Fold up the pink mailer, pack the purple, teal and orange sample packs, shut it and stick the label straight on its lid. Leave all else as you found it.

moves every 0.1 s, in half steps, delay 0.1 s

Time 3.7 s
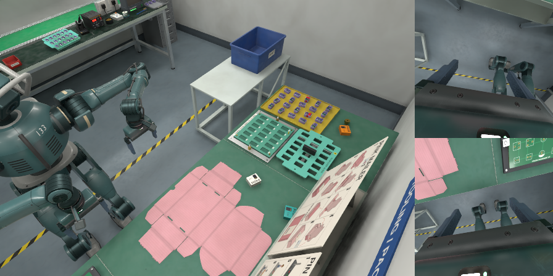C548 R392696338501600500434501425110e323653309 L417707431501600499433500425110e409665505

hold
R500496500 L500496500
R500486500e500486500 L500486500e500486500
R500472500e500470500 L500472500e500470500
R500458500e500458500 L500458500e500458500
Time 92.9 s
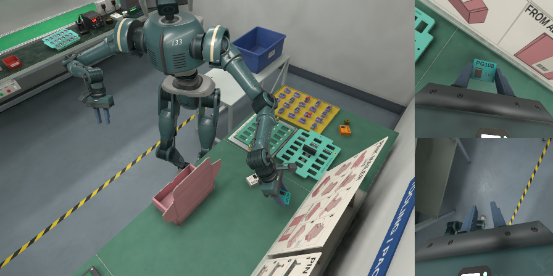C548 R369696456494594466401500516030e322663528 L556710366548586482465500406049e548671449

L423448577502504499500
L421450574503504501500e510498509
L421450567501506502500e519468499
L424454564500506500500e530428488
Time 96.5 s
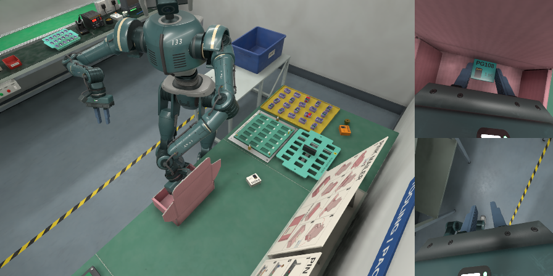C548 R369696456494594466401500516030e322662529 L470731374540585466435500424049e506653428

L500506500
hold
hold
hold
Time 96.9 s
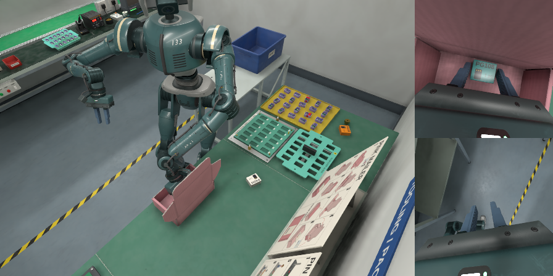C548 R369696456494594466401500516030e322663529 L470732374539586466435500424058e507653428

L498496501
L491480505
L485460512
L482438515
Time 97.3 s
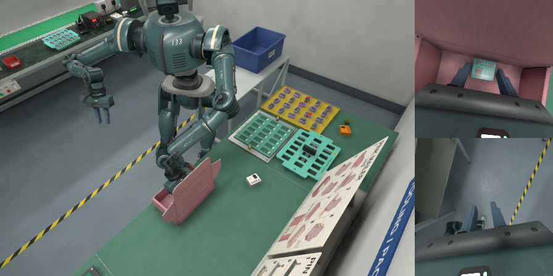C548 R369696456494594466401500516030e322663529 L469730374539586466435500424058e507652428

L482422515
L484408513e509450495
L489400517499498498508e514444497
L514422537e534452500
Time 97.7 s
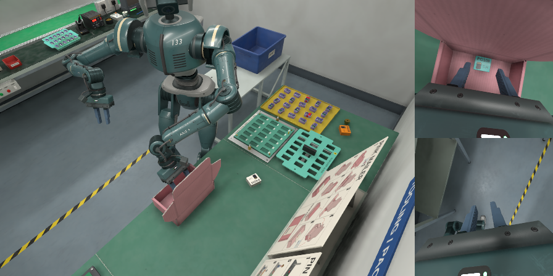C548 R369697456494594466401500516030e322663529 L466713377539586466435499424058e509644427

L543454561
L566478575499500498500
L575490582
L582496580
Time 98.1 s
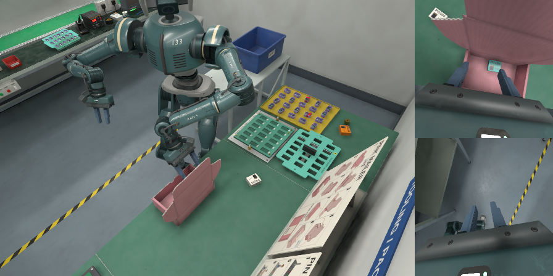C548 R369696456494594466401500515030e322663529 L475703390539585465435499424066e520637428

L589498575501500497500e590490532
L595498568e588490539
L596500566499500498500e592498548
L599502560e593502558
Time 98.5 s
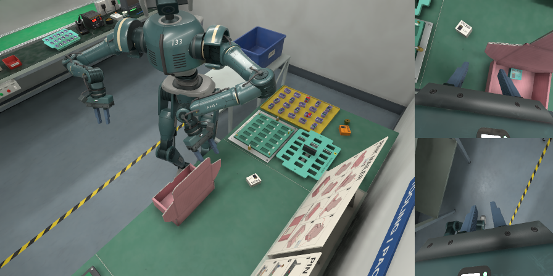C548 R369697456494594466401500515030e322663529 L493702406540584465434500425066e540635435

L603502554499500498500
L606504547
L606506540499500498500
L606506536
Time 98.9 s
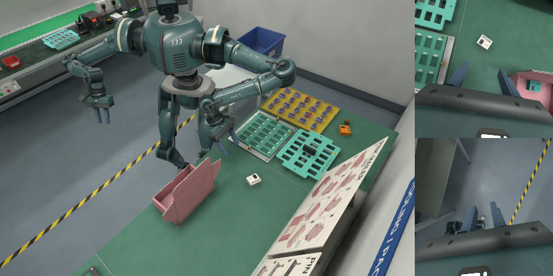C548 R369696456494594466401500515030e322663529 L515703417541584464434499425066e560636450

L609506533499498496500
L611508526
L612510517499500498500
L615510513
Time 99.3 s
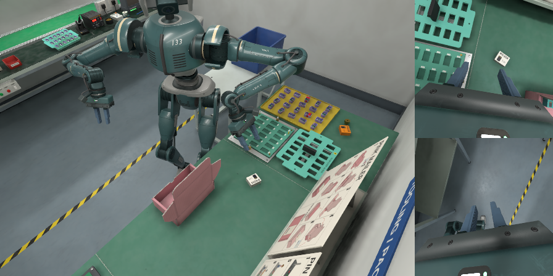C548 R369696456494594466401500515030e322663529 L537704423542583463435500424066e577639475

L614510512499500498500e523516624
L614512505
L613514499497500499500
L614514496
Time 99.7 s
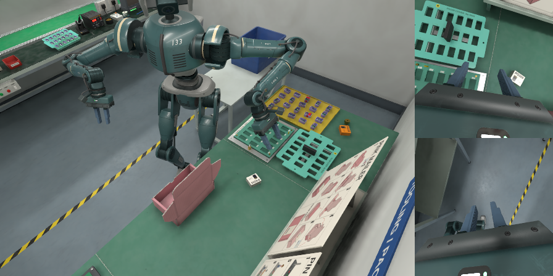C548 R369696456494594466401500516030e322663529 L564707425543582462434500425066e582642505

L614514494499500496500e497502553
L612514489e497506537
L610516485
L609516483497500499500
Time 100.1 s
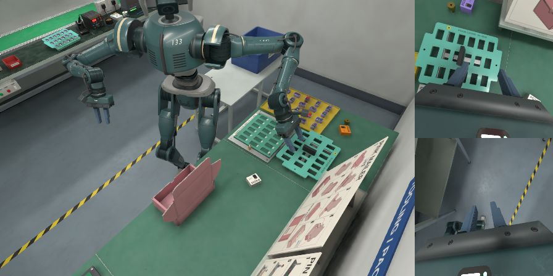C548 R369697456494594466401500515030e322663529 L588710423544581462434500425066e582642513

L613516482
L612516480
L608516475e502504471
L609516472499502498500
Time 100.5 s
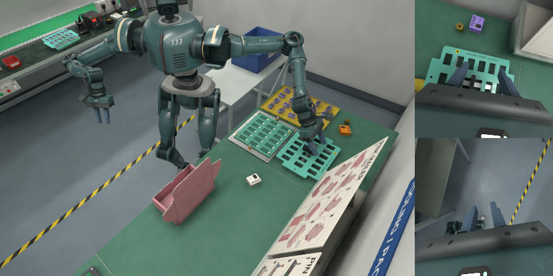C548 R369696456494594466401500515030e322663529 L609713420544581461434500425066e582641512

L607518471
L607520471499500498500
L598516471
L564508482499500498500
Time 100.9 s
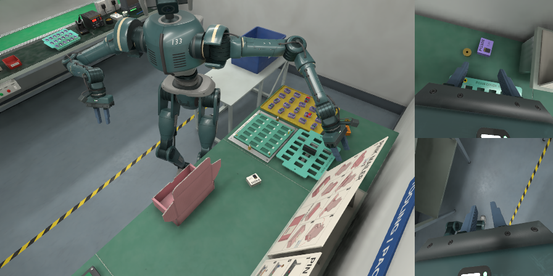C548 R369696456494594466401500516030e322662529 L632717415545580461434500425066e582641501

L524502491
hold
L497500499
hold
